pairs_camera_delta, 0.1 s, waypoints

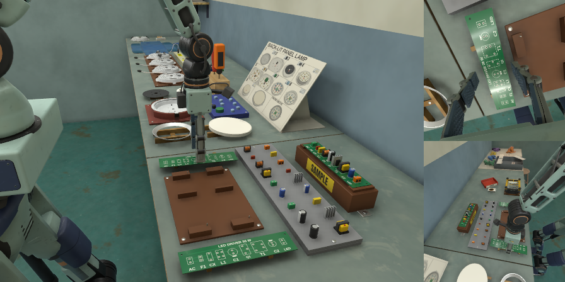R -39 21 886, 0 89 45, 20 44 -87, 70. Base. Camera 467, 0 -90 -45

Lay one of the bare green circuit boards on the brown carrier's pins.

position x=+2 y=+21 z=+10 rotation rx=-0.5 ry=-0.4 rz=-0.2 | base forward=+0 left=+0 turn_left=+0.0
